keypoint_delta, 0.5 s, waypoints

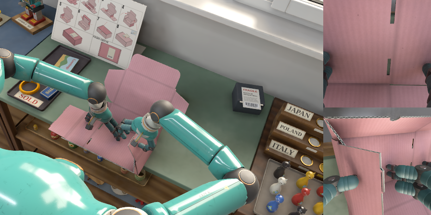R 10 977 646, -34 93 16, -83 -37 40, 46, tips 0 -32 129, 12 31 130, -12 31 131. L -104 1084 770, 8 99 12, -88 1 48, 126, tips 0 75 145, 12 -75 146, -12 -74 146. Base. Camera 1861, 9 77 63, 99 -11 0

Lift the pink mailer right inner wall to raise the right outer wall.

R504500500495499503503502499t500502500i500500500m500500500 L497514501508500496493500503t500497502i500503501m500500500 B500500500
